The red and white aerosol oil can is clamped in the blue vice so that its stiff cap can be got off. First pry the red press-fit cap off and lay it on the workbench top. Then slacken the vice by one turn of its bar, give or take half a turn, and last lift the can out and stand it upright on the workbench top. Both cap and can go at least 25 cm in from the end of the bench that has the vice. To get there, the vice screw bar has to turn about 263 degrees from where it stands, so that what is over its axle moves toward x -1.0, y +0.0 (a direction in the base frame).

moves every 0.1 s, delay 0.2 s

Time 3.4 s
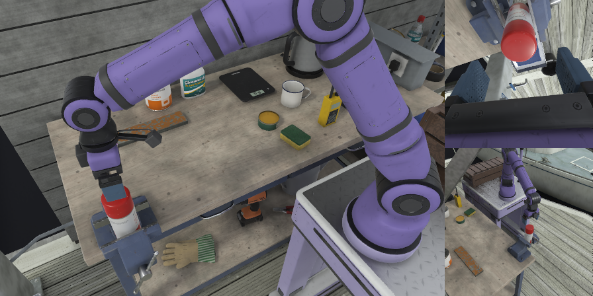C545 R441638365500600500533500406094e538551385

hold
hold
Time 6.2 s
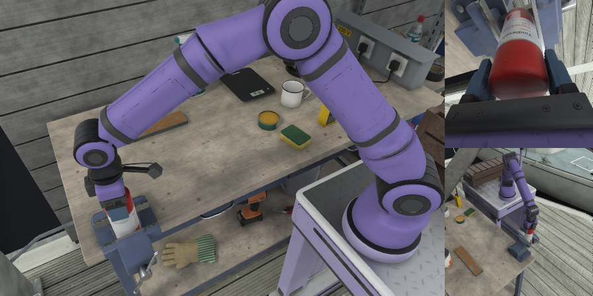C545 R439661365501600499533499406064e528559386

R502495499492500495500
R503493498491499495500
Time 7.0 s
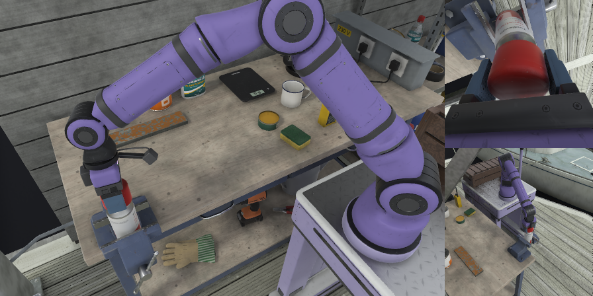C545 R439655365508599486533485407065e528560392

R502487499506500503500
R501492499
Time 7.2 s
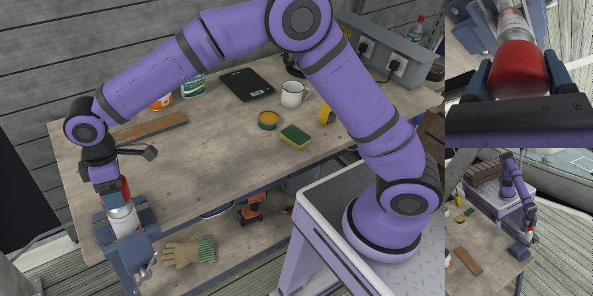C545 R439651365505599491533490406065e530558390

hold
hold
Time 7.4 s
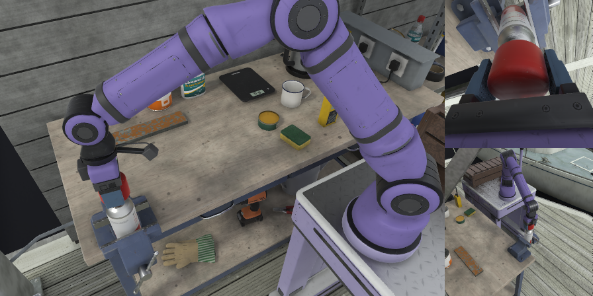C545 R439649365504600494533493406065e531557388

hold
hold
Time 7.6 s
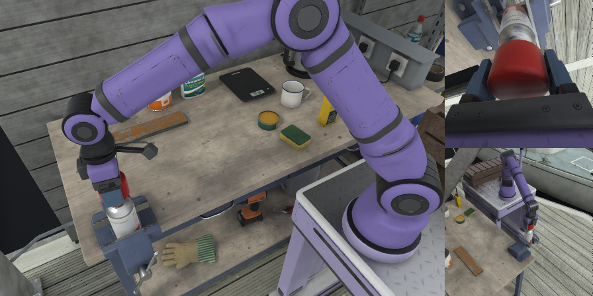C545 R439649365504600494533493406065e531557388

hold
R502499499
R502500499
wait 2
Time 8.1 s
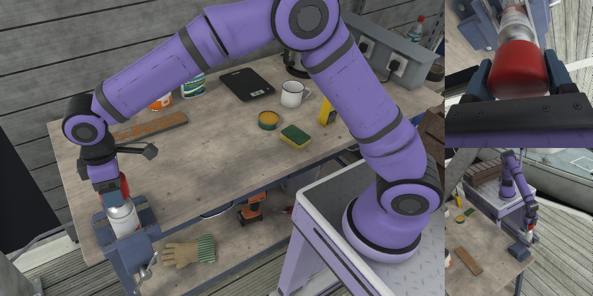C545 R439650364504600494533493406065e531557388

hold
R508499508501495501500
R516500518501490501500
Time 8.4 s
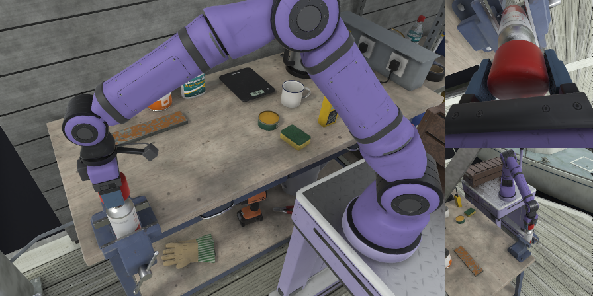C545 R439650364504600494533493406065e531557388

R524500527501486502500
R528501532501483502500
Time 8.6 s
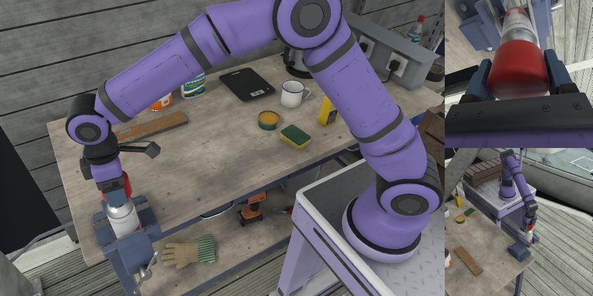C545 R442650368503600495540494408065e533555390

R530502534501482501500
R530502535501481501500
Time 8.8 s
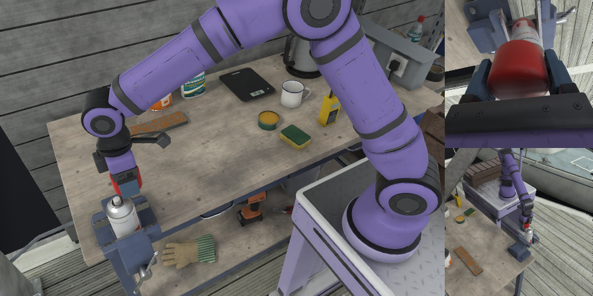C545 R448650375502600496551495414065e539552393

R531503535502481501500e524490517
R530504534502481501500
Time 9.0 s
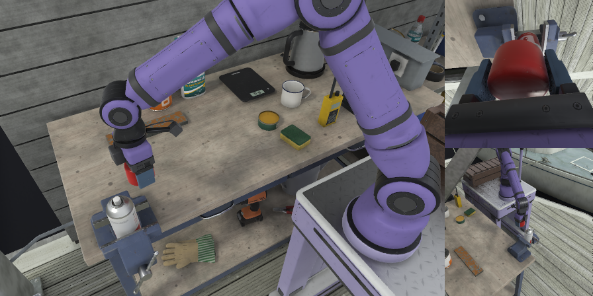C545 R454651383502600496563496423065e544549397

R530508534501481501500
R529512533501482501500
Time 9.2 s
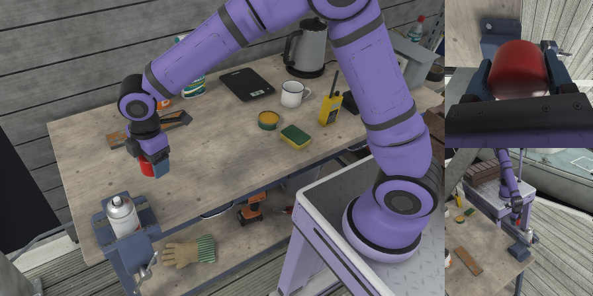C545 R460652391501600498574498433065e549548400

R528516532502481501500
R526521530502481501500
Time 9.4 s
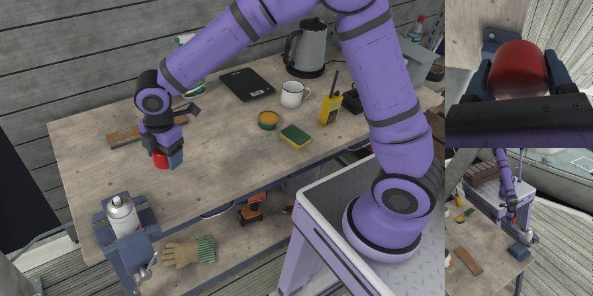C545 R466655398501600498583499444065e553546404

R525529530501481500500
R524535528500482500500
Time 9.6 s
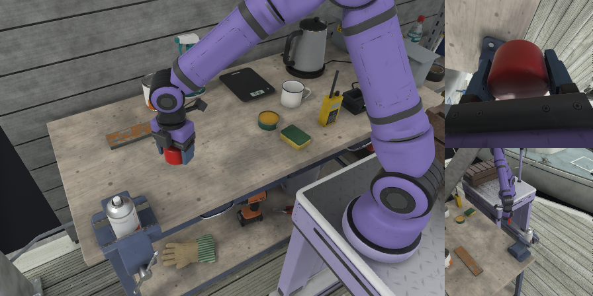C545 R472660405500600500590500457065e555546407

R521541525501483500500e494514527
R518546521501484500500
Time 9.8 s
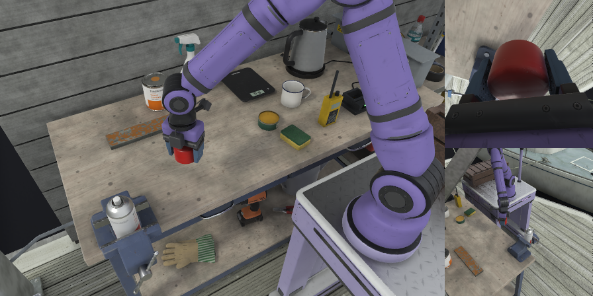C545 R477668411500600499595500470065e555548412

R516547519500485500500
R516547517500485500500
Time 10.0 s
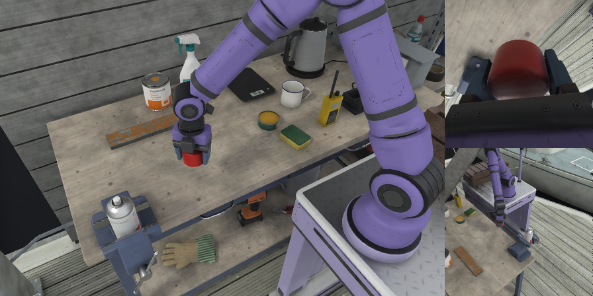C545 R481678416500600500598500482065e553552418

R514546515500487500500
R510542511501489500500
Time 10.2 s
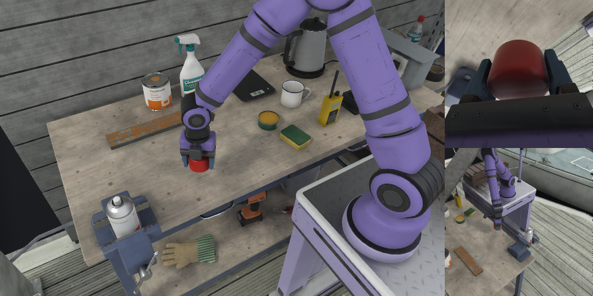C545 R484689420500600500600500493065e549557424

R506537506501492501500
R503531502500494501500
